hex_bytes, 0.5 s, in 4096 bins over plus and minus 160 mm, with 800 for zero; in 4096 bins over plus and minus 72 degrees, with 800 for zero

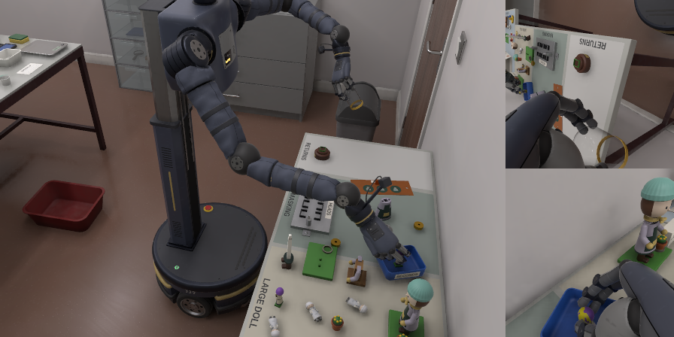R 406 924 825, 63 77 14, 22 -1 -98, 14, tips 15 29 124, 24 58 125, 6 58 125, -10 43 56, -22 42 51. L 375 833 1557, 57 82 -9, 54 -29 79, 44, tips 14 -16 124, 24 -75 125, 6 -76 125, -10 -43 56, -22 -42 51. Base. Camera 986, 0 61 79, 100 0 0

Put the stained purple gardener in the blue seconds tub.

7EE800818800800800FE77F679B81F80681F80B7FD826815800800800800800800800800800800800800B407F180B7FF800800800800800800800800800800800800800800800
